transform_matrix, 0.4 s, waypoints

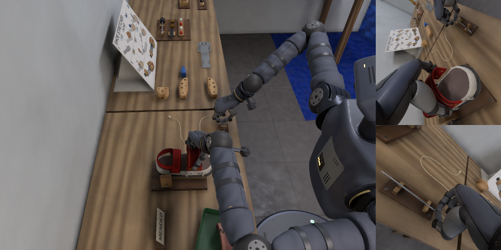R 400 -372 11, 0 0 -100, 100 5 0, 0, tips 18 38 106, 19 51 108, 7 45 63, -10 43 56, -22 42 51. L 519 -103 121, 40 1 -92, -4 100 -1, 87, tips 15 3 124, 24 -99 125, 6 -99 125, -10 -42 56, -22 -42 51. Base. Camera 525 586 986, 2 -69 -72, -100 -2 0
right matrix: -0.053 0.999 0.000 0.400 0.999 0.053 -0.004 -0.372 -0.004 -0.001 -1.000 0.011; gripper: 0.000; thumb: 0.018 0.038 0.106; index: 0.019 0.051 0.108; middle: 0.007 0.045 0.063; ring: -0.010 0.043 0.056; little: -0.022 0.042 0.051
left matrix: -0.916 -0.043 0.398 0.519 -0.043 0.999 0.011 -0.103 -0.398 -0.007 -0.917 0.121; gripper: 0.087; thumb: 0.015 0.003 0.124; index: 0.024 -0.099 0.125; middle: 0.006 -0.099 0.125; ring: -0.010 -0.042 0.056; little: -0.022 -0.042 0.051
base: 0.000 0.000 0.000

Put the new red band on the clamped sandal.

right matrix: -0.052 0.999 -0.001 0.400 0.999 0.052 0.001 -0.371 0.001 -0.001 -1.000 0.011; thumb: 0.020 0.045 0.104; index: 0.021 0.043 0.101; ring: -0.010 0.043 0.057; little: -0.022 0.042 0.052
left matrix: -0.916 -0.044 0.398 0.517 -0.043 0.999 0.012 -0.103 -0.398 -0.006 -0.917 0.101; gripper: 0.072; thumb: 0.015 -0.014 0.126; index: 0.024 -0.089 0.126; middle: 0.006 -0.091 0.126
base: 0.001 0.000 0.001
